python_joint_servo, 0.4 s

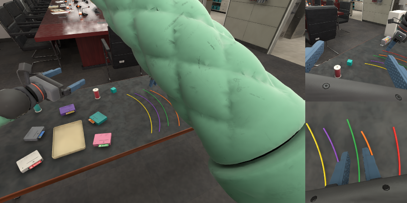R joints 125 -19 144 103 -93 -48 90, 835 -358 855, 33 16 -93, 26 -96 -7, 23. L joints 65 50 -67 124 23 -25 -137, 766 33 1025, 65 -75 -7, -75 -64 -18, 110. Torso joints 554. Camera 141 -33 1326, 72 -33 -62, -42 -91 1
right.servo_j([2.175, -0.323, 2.512, 1.801, -1.624, -0.846, 1.577])
right.gripper.move(0.023)
left.servo_j([1.132, 0.874, -1.175, 2.162, 0.404, -0.440, -2.392])
left.gripper.move(0.110)
torso.move(0.554)

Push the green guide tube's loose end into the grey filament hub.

right.servo_j([2.107, -0.332, 2.549, 1.697, -1.672, -0.756, 1.605])
left.servo_j([1.131, 0.874, -1.174, 2.164, 0.402, -0.441, -2.391])
